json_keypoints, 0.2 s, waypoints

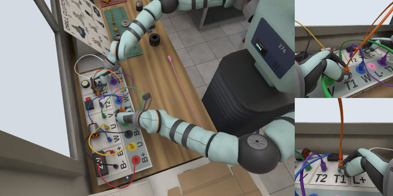R 752 -141 50, 22 67 -71, 95 -30 1, 0, tips 15 35 102, 13 52 106, 6 37 53. L 677 -28 59, 2 -71 -71, -100 -4 0, 11, tips 13 -23 105, 13 -56 106, 5 -36 62. Base. Camera 649 290 746, -11 -44 -89, -95 30 -3
{"right": {"points": [726.2, -220.8, 135.4, 742.5, -137.7, 49.8, 761.6, -143.8, 49.9], "thumb": [14.7, 35.2, 102.2], "index": [13.1, 52.2, 105.7], "middle": [5.7, 37.1, 53.2]}, "left": {"points": [674.1, 56.9, 143.9, 661.8, -28.5, 59.1, 692.4, -27.4, 59.0], "thumb": [12.8, -23.0, 104.5], "index": [12.7, -56.0, 105.6], "middle": [5.3, -36.5, 62.1]}, "base": [0.0, 0.0, 0.000]}

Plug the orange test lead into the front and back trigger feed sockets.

{"right": {"points": [727.2, -221.0, 134.6, 743.5, -137.5, 49.3, 762.6, -143.6, 49.3], "thumb": [20.0, 72.6, 74.1], "index": [23.4, 7.9, 72.6], "middle": [5.7, 37.1, 53.3]}, "left": {"points": [674.4, 56.8, 143.7, 661.9, -28.6, 58.9, 692.7, -27.5, 58.9], "thumb": [12.5, -23.6, 104.4], "index": [12.8, -56.2, 105.4], "middle": [5.3, -36.4, 61.6]}, "base": [0.1, 0.0, 0.000]}
